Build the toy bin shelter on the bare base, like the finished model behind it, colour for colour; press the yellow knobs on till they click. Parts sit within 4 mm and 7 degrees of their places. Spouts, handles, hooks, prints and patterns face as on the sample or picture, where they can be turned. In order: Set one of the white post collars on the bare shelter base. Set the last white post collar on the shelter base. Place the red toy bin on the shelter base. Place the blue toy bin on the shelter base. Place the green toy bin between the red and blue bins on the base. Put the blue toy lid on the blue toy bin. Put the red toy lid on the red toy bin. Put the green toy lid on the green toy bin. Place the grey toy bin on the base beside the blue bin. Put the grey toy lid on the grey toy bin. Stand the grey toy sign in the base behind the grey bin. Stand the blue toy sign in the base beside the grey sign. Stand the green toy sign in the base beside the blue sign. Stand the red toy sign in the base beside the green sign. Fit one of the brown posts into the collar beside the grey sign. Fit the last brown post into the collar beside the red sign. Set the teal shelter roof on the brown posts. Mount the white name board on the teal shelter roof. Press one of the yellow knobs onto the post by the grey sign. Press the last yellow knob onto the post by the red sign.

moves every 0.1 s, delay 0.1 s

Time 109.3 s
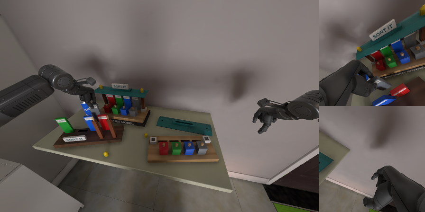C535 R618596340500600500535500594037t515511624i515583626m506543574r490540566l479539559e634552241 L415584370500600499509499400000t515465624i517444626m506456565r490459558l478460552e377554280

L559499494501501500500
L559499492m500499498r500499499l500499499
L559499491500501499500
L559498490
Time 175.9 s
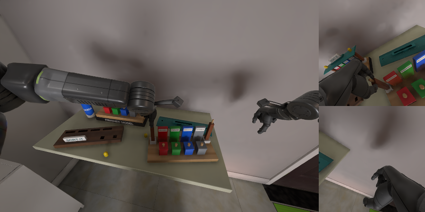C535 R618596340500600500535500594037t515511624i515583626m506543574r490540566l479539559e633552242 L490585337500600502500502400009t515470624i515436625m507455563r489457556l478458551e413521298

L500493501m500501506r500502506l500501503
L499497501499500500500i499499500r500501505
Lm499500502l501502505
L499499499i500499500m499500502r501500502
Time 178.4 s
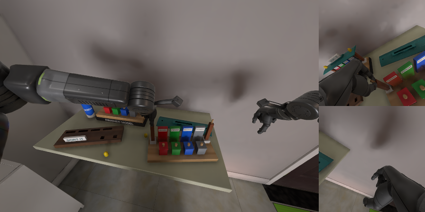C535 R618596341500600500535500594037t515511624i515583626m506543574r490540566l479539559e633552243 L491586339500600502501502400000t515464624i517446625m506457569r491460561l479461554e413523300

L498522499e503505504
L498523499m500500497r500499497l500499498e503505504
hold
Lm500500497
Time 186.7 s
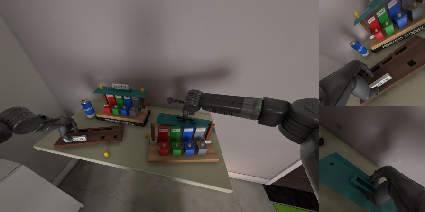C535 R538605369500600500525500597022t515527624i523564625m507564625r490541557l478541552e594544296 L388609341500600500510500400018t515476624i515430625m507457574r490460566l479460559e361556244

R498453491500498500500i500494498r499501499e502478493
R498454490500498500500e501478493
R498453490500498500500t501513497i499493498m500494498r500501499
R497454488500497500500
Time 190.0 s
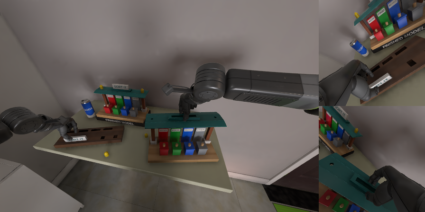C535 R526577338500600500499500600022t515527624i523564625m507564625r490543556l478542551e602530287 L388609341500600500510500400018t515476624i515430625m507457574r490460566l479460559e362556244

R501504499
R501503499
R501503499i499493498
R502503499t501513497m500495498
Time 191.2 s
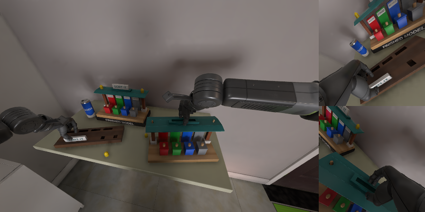C535 R526582338500600500499500600022t515526624i524563625m506564625r490543556l478542551e602533287 L388609341500600500510500400018t515476624i515430625m507457574r490460566l479460559e362556244

hold
Rt501508499i500496499m500497499 L501507500t500496500i500504500
R501499499t501500500i501500500m500499500 L501514500
Rt500499500i500501500m500501500 L501517499t500496500i500504500
Rt500499500i500502500m500502500 L501514499t500497500i500504500
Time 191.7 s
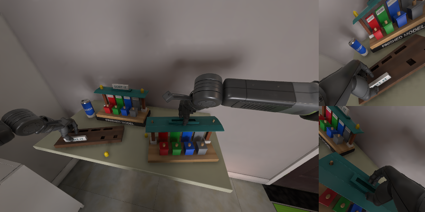C535 R526582338500600500499500600023t515525625i524564625m506564625r490543556l478542551e602533288 L388612342500600500510500400014t515473624i515433625m507457574r490460566l479460559e362556245

Rt500498500i500502500m500503500 L501508499t500497500i500504500
R502497499t500498500i500503500m500503500 Lt500497500i500504500
R505488499t500493500i500510500m500509500r500500503l500499503 Lt500497500i500504500
R512479498501501500500t500495500r500499503 Lt499497500i500504500
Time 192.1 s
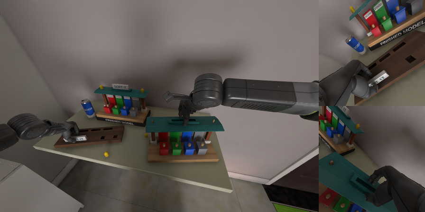C535 R526582338500600500499500600030t515523625i524567625m506568625r490543556l478542551e603532287 L389616342500600500510500400007t516469624i516438625m507456574r490460566l479460559e362556245

R527474495501502500500i500506500r500498507l501498506e518492481 Lt499497500i500504500
R541476491500503500500r500499504l500499503e528495472 L501496499t500496500i501504500
R549478490500504500500r500500504l500500503e532500468 L501486499t500496500i500505500
R551480490500504500500r500500502l500500502e530505468 L504474499t500499500i500501500
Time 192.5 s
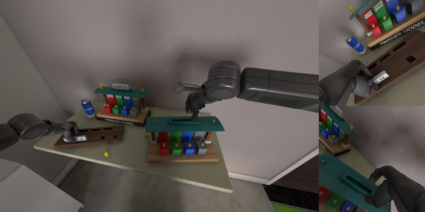C535 R538572336500600501502499600042t515518625i524575625m506575625r490541562l478540556e612531277 L389616341500600499510500400002t515466624i516442626m507456574r490460566l479460559e362556245

R552482491500504500500r500500502e528507467 L518469499t501496499i501505498m500500499r500500499
R551484491499504500500t500501500r500500502e527510467 L533471499500501500500t501491497i502509496m500500497r500500497l500500498
R552484491499504500500l501500501e524510467 L546473499t501489496i502511496e505485517
R553486491500505500500r500499501e522512467 L552475499500501500500m500500497r500500497l501500497e507481523
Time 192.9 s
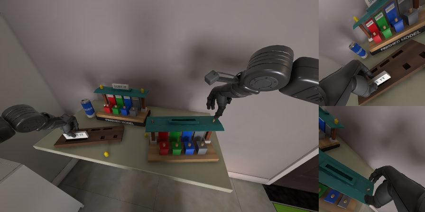C535 R558565332500600500508500600041t515519625i524575625m506575625r490541565l478540558e623534263 L397604341500600500509500400000t515465624i516443625m507456572r490460565l479460558e362553248

R553488491500505500500r500499501e520513467 L555476499500501500500t501489497m500500497r500500497e509479527
R552490490500504500500l500499501e517514469 L555478499i501511496m500500497r500500497l501499498e512478530
R553490490500504500500 L555477499500501500500m500500497r500500497l500500498e514477532
R553492491500504500500 L554477499e518476534
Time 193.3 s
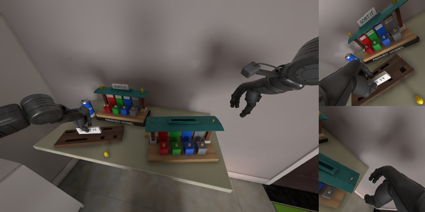C535 R576561329500600500513500599041t515519625i524575625m506575625r490540566l479539559e628539253 L416596341500600500508500400000t515465624i516443625m507456569r490460562l479460555e365547257

R553494491500505500500 L554477499500502500500m500500497r500499497l500500498e521472533
R551497491500504500500 L554477499
R541502492500503499500 L554477499m500500497r500499498l500499498
R529507494499503499500 L554477498500501499500
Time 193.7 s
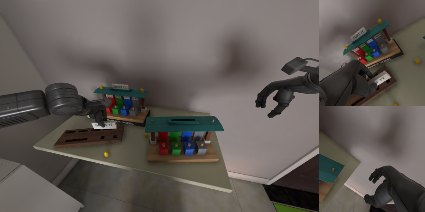C535 R600559325499600501519500598041t515519625i524575625m506575625r490540566l478539560e633547240 L440586340499600500506500400000t515465624i516443625m507456565r490459558l479460553e377533274

R514506497 L553477499m500499498r500499498e535473530
R505502499 L552478499e538472527
L553477499500501500500e542473526
L554478499500502500500r499498499l500499499e543477524
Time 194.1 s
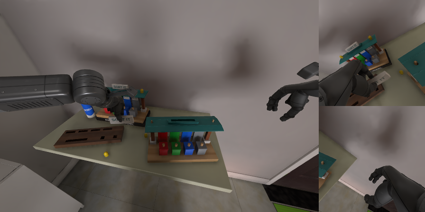C535 R606561323500600500522500598041t515519625i524575625m506575625r490540566l478539560e634548238 L462577339500600500505500400001t515465624i516443625m507455563r490459556l478459551e392522285

L554482499e545480522
L555487498500501499500e548483521
L556493498500501499500e550487520
L556496498e551491518
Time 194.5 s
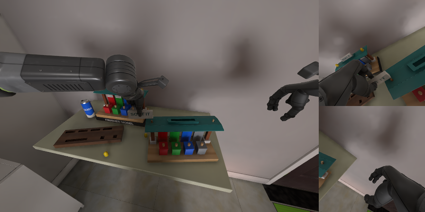C535 R606561323500600500522500598041t515519625i524575625m506575625r490540566l478539560e634548238 L482571339500600500504500400001t515465624i516443625m507455563r490457556l478458551e406516291

L556499499500502500500e553494516
L556499499e554496513
R498498499 L557498498e555498510
L555499498501501499500e553501507
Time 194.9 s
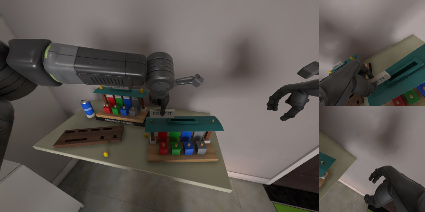C535 R605561323500600500522500598041t515519625i524575625m506575625r490540566l478539560e633548238 L508570338499600500502500400001t515465624i516443625m507455563r490457556l478458551e433513299

L546502498e545502504
L533505498
L516504499
hold
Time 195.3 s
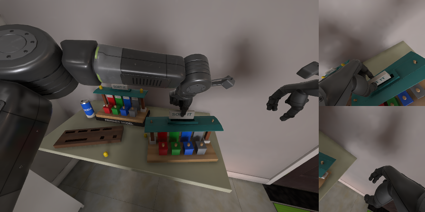C535 R605561323500600500522500598041t515519625i524575625m506575625r490540566l478539560e633548238 L525572338500600500501500400001t515465624i516443625m507455563r490457556l478458551e446515300

hold
L498499499
hold
hold
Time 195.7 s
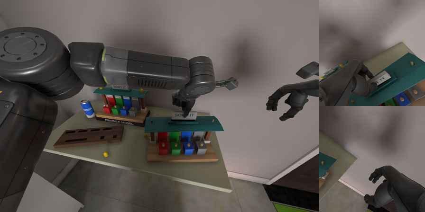C535 R605561323500600500522500598041t515519625i524575625m506575625r490540566l478539560e633548238 L525572338500600500501500400001t515465624i516443625m507455563r490457556l478458551e447515300

hold
R498498499 L497499499
hold
L497499499
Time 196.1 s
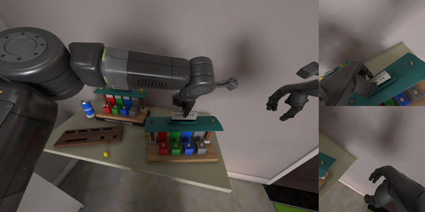C535 R605561323500600500522500598041t515519625i524575625m506575625r490540566l478539560e633548238 L525572338500600500501500400001t515465624i516443625m507455563r490457556l478458551e446515300

hold
hold
hold
L499501499500498501500
L499503499501496501500
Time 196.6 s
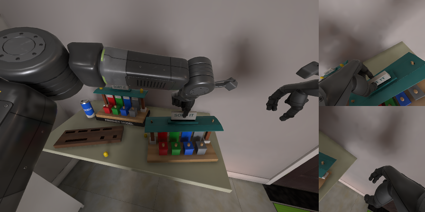C535 R605561323500600500522500598041t515519625i524575625m506575625r490540566l478539560e633548238 L525573338500600500502500400001t515465624i516443625m507455563r490457556l478458551e447515300

L499504499
L499504499
L498504499
L498505499
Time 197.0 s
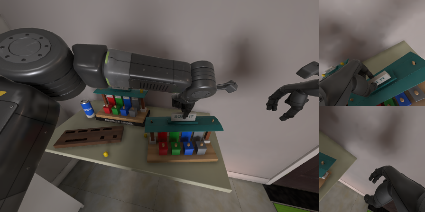C535 R605561323500600500522500598041t515519625i524575625m506575625r490540566l478539560e633548238 L525575338499600501504501400001t515465624i516443625m507455563r490457556l478458551e448515300

L498504500
L499504500
L499504500
L499504499
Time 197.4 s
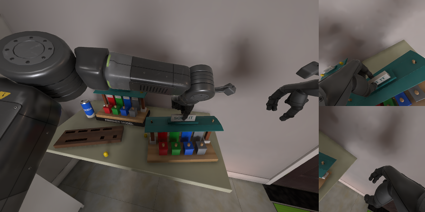C535 R605561323500600500522500598041t515519625i524575625m506575625r490540566l478539560e633548238 L525577338499600501504501400001t515465624i516443625m507455563r490457556l478458551e448516301

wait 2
Lt502492498i501508498
L499499499t500497499i500503499
Lt500501500i500499500
Lt500501500
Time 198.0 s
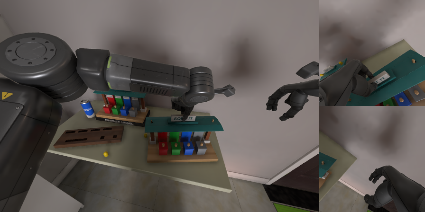C535 R605561323500600500522500598041t515519625i524575625m506575625r490540566l478539560e633548238 L525577338499600501504501400002t515465624i516443625m507455563r490457556l478458551e448516301

Lt500502500i500498500
L499497499t500502500i500498500
L498487499t500506500i499494500m500500502r500501501l500501501
L494477500500501499500t500511500i499489500m500499504r500501502
L477481501500504496500t500511500i499488500m500500505r500502506l501502505
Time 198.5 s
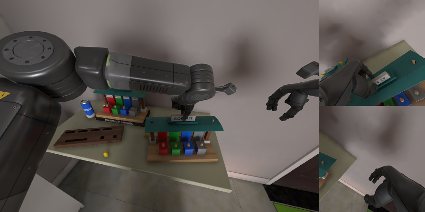C535 R605561323500600500522500598041t515519625i524575625m506575625r490540566l478539560e633548238 L525575338499600501504501400009t515470624i515437625m507455564r490458556l478459551e448516300

L457493501499508493500i500491500m499501505r500501504l501501504e443501498
L444502502498511491500m499500504r500501506l501501506e426509496
L440506502498512490500m500501505r500501505e422518492
L442507501498513490500m500501504l501501503e423525487
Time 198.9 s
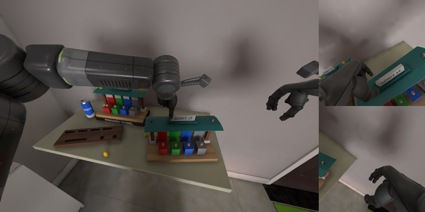C535 R605561323500600500522500598041t515519625i524575625m506575625r490540566l478539560e633548238 L505572339511599499490500400024t514480624i515426625m506455571r490460564l479461558e419518299

L444509503498513490500m500501503r500500502e428530482
L445509509498512490500l500500501
L449513515498511491500
L462525519498509493500
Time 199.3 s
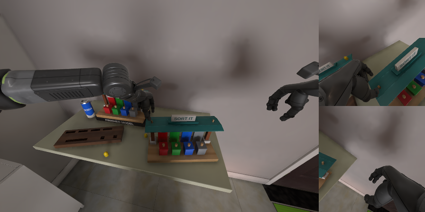C535 R605561323500600500522500598041t515519625i524575625m506575625r490540566l478539560e634548238 L485577343523597493474499404024t514480624i515426625m506457574r490460566l479461559e393532291

L478538520499506495500
L491549515499504497500e493526503
L497554510500502498500e498524505
L499555506500501499500e500524506
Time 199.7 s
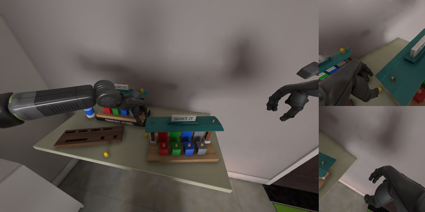C535 R605561323500600500522500598041t515519625i524575625m506575625r490540566l478539560e634548238 L479595349528595490467500406024t514480624i515426625m506457574r490460566l479461560e389543291

L498554505500501499500e502526507
L498544503e502520505
L498533501
L500516500
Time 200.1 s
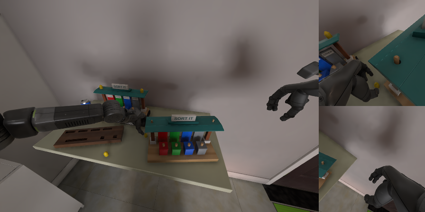C535 R605561323500600500522500598041t515519625i524575625m506575625r490540566l478539560e634548238 L479614351529595489466500406024t514480624i515426625m506457574r490460566l479461560e390551294

hold
R499499499
hold
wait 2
L499500499
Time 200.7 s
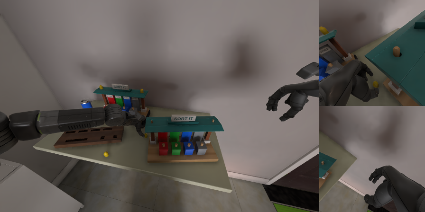C535 R605561323500600500522500598041t515519625i524575625m506575625r490540566l478539560e634548238 L479615351529595489466500406024t514480624i515426625m506457574r490460566l479461560e390552294

L499502499
L499507499
L499511500
L499513500
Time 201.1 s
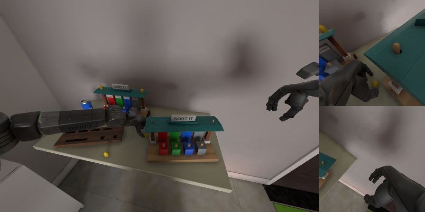C535 R605561323500600500522500598041t515519625i524575625m506575625r490540566l478539560e634548238 L479617351529595489466500406024t514480624i515426625m506457574r490460566l479461560e390553294

L499511499
L499506499
L499501499
hold
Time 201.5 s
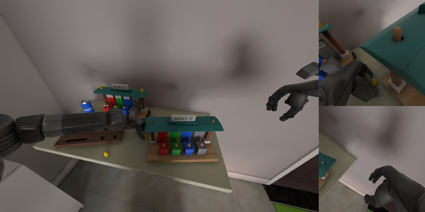C535 R605561323500600500522500598041t515519625i524575625m506575625r490540566l478539560e634548238 L479621351529595490466500406024t514480624i515426625m506457574r490460566l479461560e390556295

hold
L499500499t501494500i500506500
L499501499500500499500t501489500i500511500
Lt500488500i500512500
Lt500495500i500507500
Lt501495498i501507498m500500499r500500499l500500499
